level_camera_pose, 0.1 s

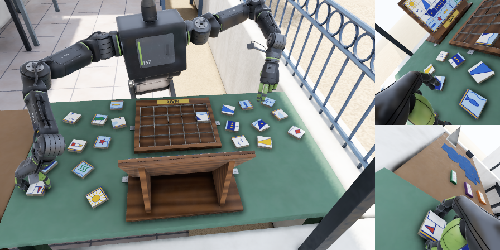R -492 788 495, 0 100 0, -100 0 -1, 54, tips 15 12 125, 24 81 126, 7 81 126, -10 40 66, -21 39 59. L 349 702 937, 0 100 1, 24 -1 97, 79, tips 15 0 124, 24 -94 126, 6 -94 125, -10 -40 66, -22 -39 59. Base. Camera 793, 2 70 72, 100 -3 0
R377697374500600500400500499054t500500500i500500500m500500500r500500500l500500500 L587676484500600501524499597079t500500500i500500500m500500500r500500500l500500500 B500500500

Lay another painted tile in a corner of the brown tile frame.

R377697374499600500400499499039t500503500i500498500m500497500 L587676484499600501525499597079
